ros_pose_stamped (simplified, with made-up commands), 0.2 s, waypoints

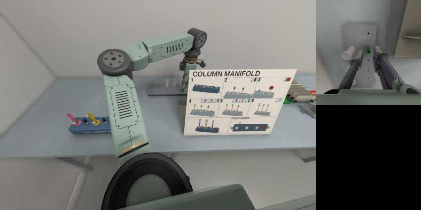R 710 -264 79, 0 1 -100, -99 16 0, 27. Base. Head -10 50. Camera 232 -14 487, 64 -11 -76, -18 -98 0
pose: {position: {x: 0.7103, y: -0.2639, z: 0.0791}, orientation: {x: -0.649, y: 0.761, z: 0.004, w: 0.001}}
gripper: {position: 0.0265}
base: {forward: 0.0000, left: 0.0000, turn_left: 0.000}
head: {pan: -0.177, tilt: 0.867}

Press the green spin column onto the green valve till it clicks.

pose: {position: {x: 0.7102, y: -0.2639, z: 0.0567}, orientation: {x: -0.649, y: 0.761, z: 0.004, w: 0.001}}
base: {forward: -0.0002, left: 0.0000, turn_left: 0.000}
